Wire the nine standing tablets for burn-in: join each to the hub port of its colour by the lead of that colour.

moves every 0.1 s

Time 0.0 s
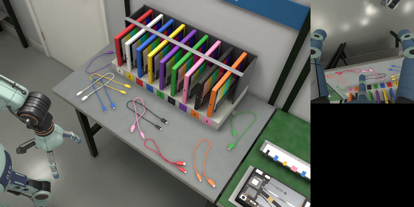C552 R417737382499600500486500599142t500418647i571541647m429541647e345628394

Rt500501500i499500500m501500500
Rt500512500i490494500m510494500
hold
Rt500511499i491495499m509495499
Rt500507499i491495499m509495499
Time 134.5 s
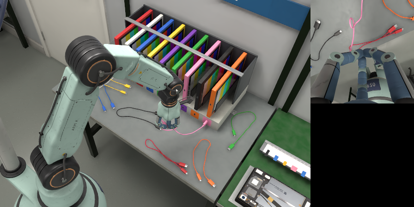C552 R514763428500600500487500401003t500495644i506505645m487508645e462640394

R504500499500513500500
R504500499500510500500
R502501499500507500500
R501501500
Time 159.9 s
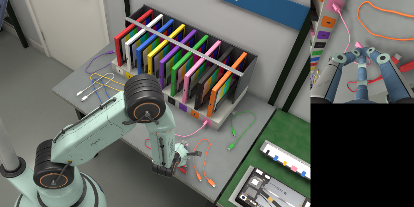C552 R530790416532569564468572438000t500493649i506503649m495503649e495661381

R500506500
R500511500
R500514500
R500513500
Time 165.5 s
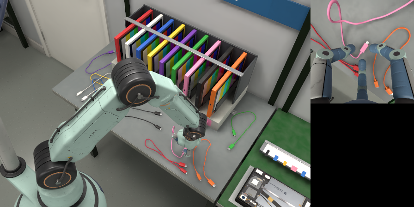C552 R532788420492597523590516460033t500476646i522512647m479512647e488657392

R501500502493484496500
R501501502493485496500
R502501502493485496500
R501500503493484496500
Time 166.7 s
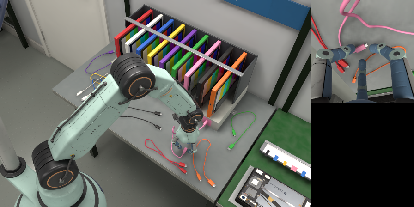C552 R533793421499600500600501505033t500476646i522512647m479512647e487660400

hold
Rt500499501i501500500m499501500
R499501499t500497501i502501500m498501500
R498503499t500497500m498501500
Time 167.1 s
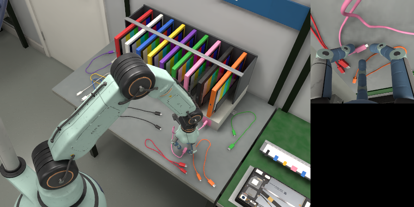C552 R533794421499600500600501505036t500474647i523513647m478513647e487660400

R498504499
R499505499
R500506499
R500506500
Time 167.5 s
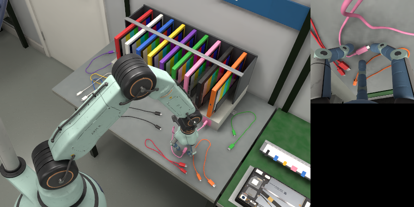C552 R532796421499600500600501505038t500472647i523513647m477513647e488661400

R500505500
R500505500
R500504500
R500503500
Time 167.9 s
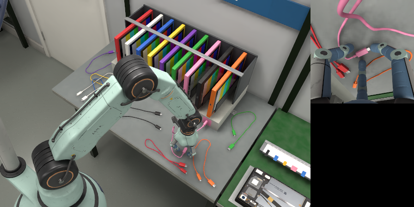C552 R532798421499600500600501505038t500472647i523513647m477513647e489663401

R500502500
R500502500
R500502500
R500503500
R500504500i500501499
R500500500
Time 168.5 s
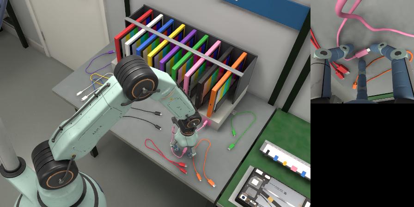C552 R532799421500600501600500505038t500472646i524513647m477513646e489663401

hold
hold
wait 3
Rt500505500i497498500m504498500
hold
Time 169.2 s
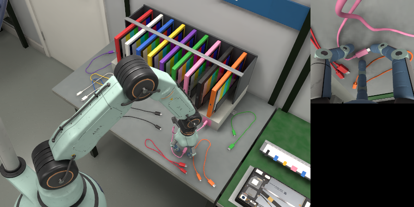C552 R532798421499600500600501505035t500475647i522513646m478513647e489663401

Rt500505500m505497500
Rt500505500i497498500m505497500
Rt500505500i497498500m505497500
Rt500505500i497498500m505497500
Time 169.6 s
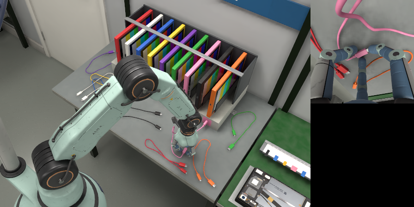C552 R532798421499600500600501505024t500481646i519511646m483510647e489663401

Rt500505500i497498500m505497500
Rt500505500i497498500m505497500
Rt500505500i497498500m505497500
Rt500503500i496498500m501500499
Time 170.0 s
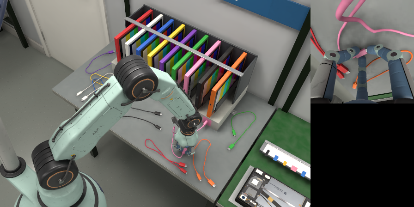C552 R533798421499600500600501505016t500486647i516510647m487508648e489663401

Rt500504498i495497498m507496497
Rt500509495i490494494m513492492
Rt500507496i492495495m511493494
Rt500508496i492495496m512492493
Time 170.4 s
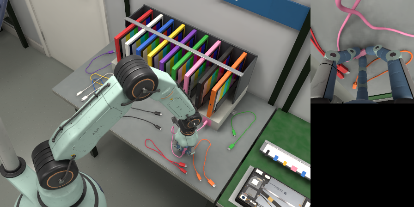C552 R533798421499600501600501505013t500487646i514508645m489508646e489663401

Rt500509496i491495496m512491493
hold
R500501500i490495495
Rt500510495i488494494m514489492
Rt500512494i487493493m515488490
Ri486492493m516488490
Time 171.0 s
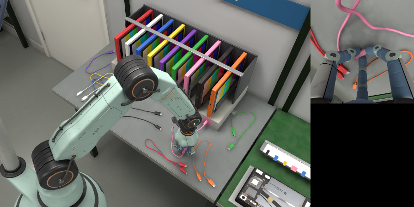C552 R533798421499600501600501505012t500487646i514508646m489507646e489663401

hold
hold
R501499498499502500500
R502495497499505500500
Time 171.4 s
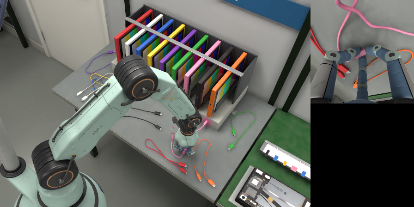C552 R533798420499600500600501503012t500487646i514508646m489507646e489663401

R505490495500509500500t500510495i489495494m513489492
R506487493500512500500t500508496i491496495m510490493
R507485492500515500500
R508484492500516500500
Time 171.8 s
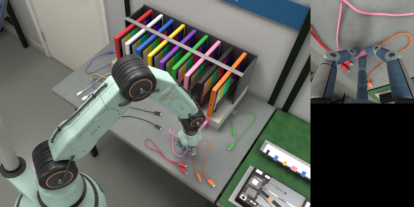C552 R536792417500600500599500483012t500487646i514508646m488507647e488660398

R509485491500516500500t500509496
R509486490500517500500
R509488490500517500500
R509489491500516500500
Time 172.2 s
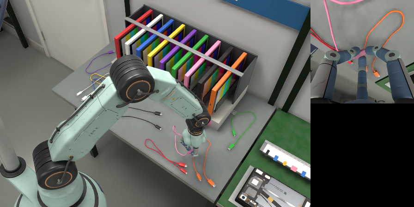C552 R540786413500600500591500459012t500487646i514508646m488507647e487657395

R510491491500517500500
R510493490500517500500
R509495490500516500500
R509495490500517500500m510489493
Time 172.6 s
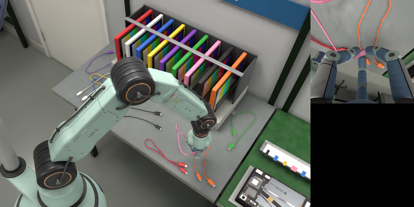C552 R544783409500600500578500438012t500487646i514508646m488507647e487657392

R510496490500517500500
R510497490500516500500
R510499490500516500500
R510499490500517499500
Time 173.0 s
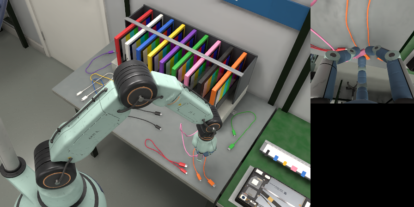C552 R548782405500600500560500420012t500486646i513508646m488506647e489657390

R510499490500517499500
R510499490500517500500
R510500489500516500500
R510501489500516500500
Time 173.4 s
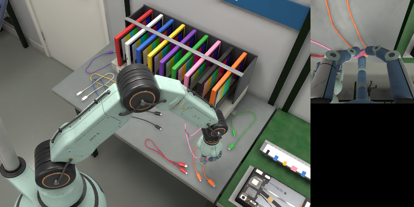C552 R553782400500600500538500408012t500486646i513508646m488506647e491659388

R509501490500516500500i492497496
R510501489500517500500
R510500489500517500500
R510500489500516499500
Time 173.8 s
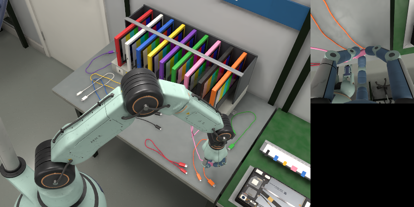C552 R557782396500600500513500401012t500486646i513508646m488506647e494660385

R510500489500516499500
R510500488501517500500
R510500488501517500500
R509500488500516500500
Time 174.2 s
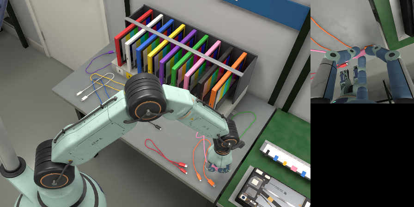C552 R561782390501600501488501401012t500486646i513508646m488506647e496662383

R509499489500516500500
R510499489500516500500t499510495i493496496
R510499488500517500500
R510499488500517500500
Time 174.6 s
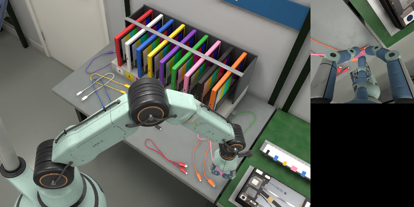C552 R565782385501600501463501407012t500487646i514508646m488506647e498664380

R509499488500516500500
R509499488500516500500
R509499488500517500500
R510499488500517499500
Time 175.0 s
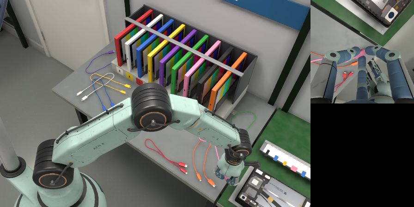C552 R570782380501600500441501419012t500487646i514508646m488506647e500666377

R509499489500515499500
R508499490500513500500
R505499493500510500500t499510495i494497497m511489493
R504499495500507500500
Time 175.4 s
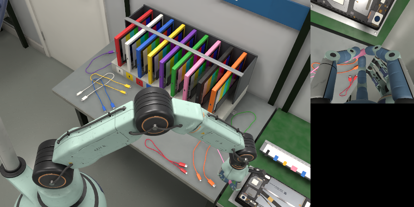C552 R573781376501600500428501431012t500487646i514508646m488506647e501668375

hold
hold
hold
R500500499
R501500497
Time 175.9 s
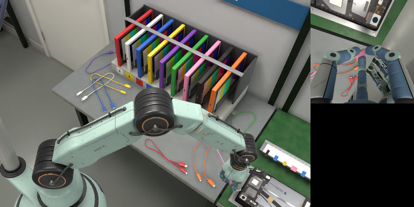C552 R573781376501600500427501432012t500487646i514508646m488506647e502668375

R501499495
R501499494
R501499495
R501499495
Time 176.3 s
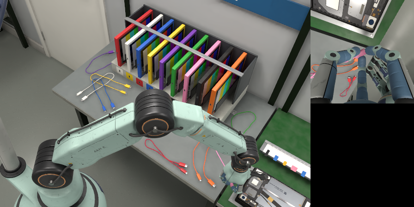C552 R573781373501600500427501432012t500487646i514508646m488506647e502668374

R502499495
R502500495
R501500495
R501499494
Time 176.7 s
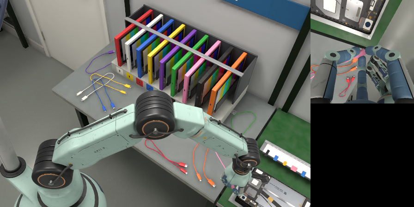C552 R574781371501600500427501432012t500487646i514508646m488506647e502668372

R501499494
R501499494
R501499495
R501499495
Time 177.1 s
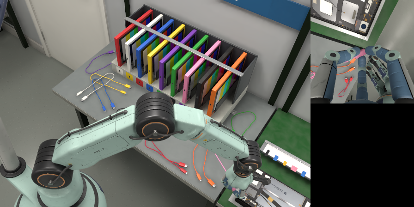C552 R575780369501600500427501432012t500487646i514508646m488506647e502668371

R501500495
R502500495
R502499495
R501499495
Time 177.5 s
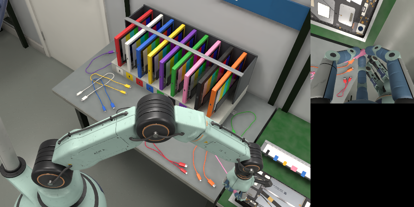C552 R575780367501600500427501432012t500487646i514508646m488506647e503669370

R501499494
R501500494
R501500495
R501499495
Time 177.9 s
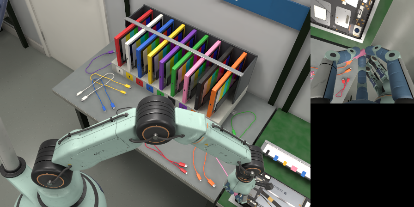C552 R576780364501600500427501432012t500487646i514508646m488506647e503669369

R502499495
R502499495
R501499495
R501499494
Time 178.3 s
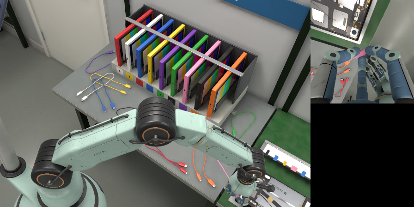C552 R576779362501600500427501432012t500487646i514508646m488506647e503669368

R501499494
R501499495
R501499495
R501499495
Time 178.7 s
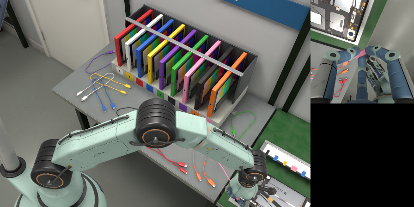C552 R577779360501600500427501432012t500487646i514508646m488506647e503669366

R501499495
R502500495
R502500494
R501499494
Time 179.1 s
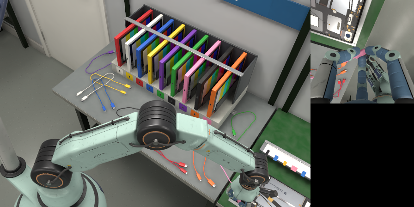C552 R577779357501600500427501432012t500487646i514508646m488506647e504670365

R501499496
hold
Rt499510495i495497497m512488492
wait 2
R500500498
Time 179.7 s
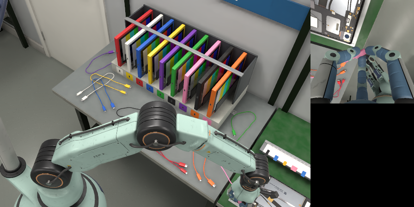C552 R578779357501600500427501432012t500487646i514508646m488506647e504670365

R500499496
R500499495
R501499495
R501500495
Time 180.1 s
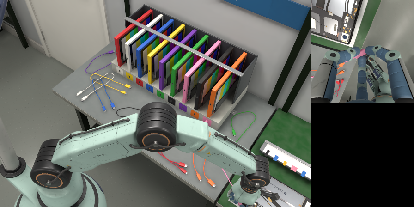C552 R578778355501600500427501432012t500487646i514508646m488506647e504670364

R500500495
R500499495
R501499494
R501499494
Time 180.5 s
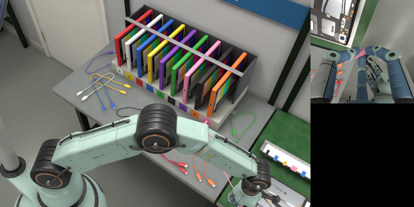C552 R578778353501600500427501432012t500487646i514508646m488506647e504670363

R501499494
R501499495
R501499495
R501499495
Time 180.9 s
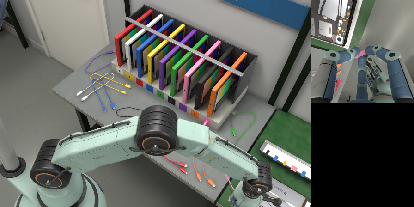C552 R578778350501600500427501432012t500487646i514508646m488506647e504670361

R500499494
R500499494
R501499495
R501499495
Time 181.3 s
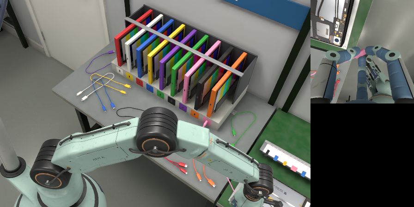C552 R579777348501600500427501432012t500487646i514508646m488506647e504671360

R501499494
R501499494
R501499494t499511494i494496497m513488491
R500500502t499513494i493495496m514488490
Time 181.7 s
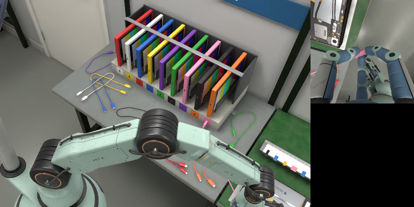C552 R579777346501600500427501432012t500486646i513508645m487506647e504671359

Rt499513493
Rt499513493
Rt499513493
Rt499512494
hold
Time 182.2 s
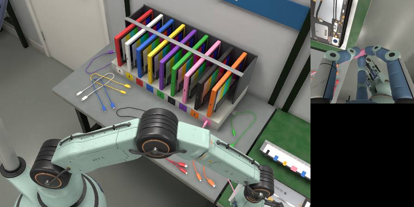C552 R579777347501600500427501432012t500486646i513507645m488506647e504671360

R499500502500499500500t499514493i491494495m516486489
R498501507500497500500t499514493
R496502515500493500500t499510496i496497498m511490493
R494503522500489500500t499509496
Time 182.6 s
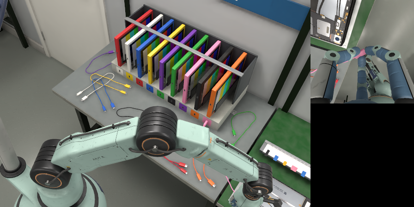C552 R578777350501600500430501428012t500486646i514507646m488506647e504670361

R493504528500487500500t499511495m512489492
R493506531500485500500t499511494
R493507532500484500500
R493507529500485500500
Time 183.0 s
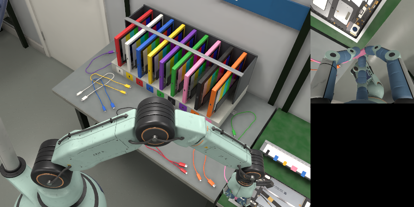C552 R575780363501600500448501415012t500487646i514507646m488506647e503668368

R494508528500484500500
R496508525500484500500
R496509523500485500500
R497509522500485500500
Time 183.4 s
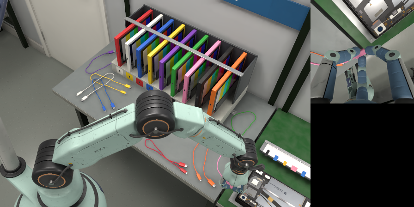C552 R573783374501600500469501405012t500487646i514507646m488506647e502669374

R498508522500484501500
R499507521500484500500
R499506520500484500500
R499504519500483500500
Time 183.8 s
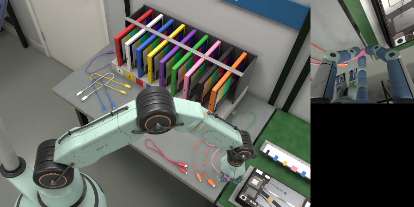C552 R572787383500600500493500400012t500487646i514507646m488506647e503671378

R501502520501482500500
R502500519501482500500
R501499518500484500500
R501498514500487500500t499510495i495498497
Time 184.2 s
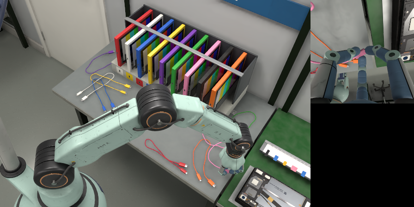C552 R572787391500600501520501402012t500487646i514507646m488506647e503672382

R501497511500489500500
R501498510500490500500
R502498512500489500500
R502497516500485500500
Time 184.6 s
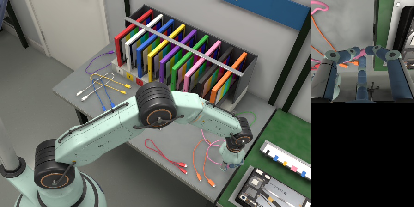C552 R573786396500600501536501407012t500487646i514508646m488506647e503673385

R502498518500482500500
R502501518500482500500
R502506516500483500500
R501512513500485500500
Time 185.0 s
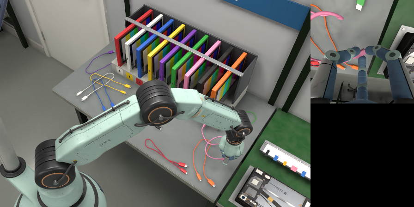C552 R574786404500600501559501419012t500487646i514508646m488506647e503675388

R500518510500488500500
R500521507500491500500
R499522504500493500500
R499519502500496499500
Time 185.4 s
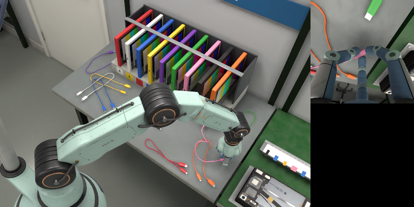C552 R574795407499600501570501429012t500487646i514508646m488506647e505681390

R499513501
R500505500500499500500
hold
hold
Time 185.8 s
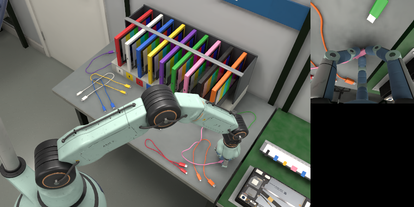C552 R573798407500600500572501431012t500487646i514508646m488506647e506683391

hold
hold
hold
hold
Rt500505498i497499499m506494496
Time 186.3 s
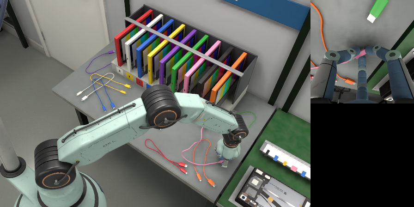C552 R573798407500600501572501430012t500487646i514508646m488506647e506683391

Rt500501500i499500500m501500500
Rt500498500i502501500m498501500
Rt500496500i504502500m496502500
Ri503502500
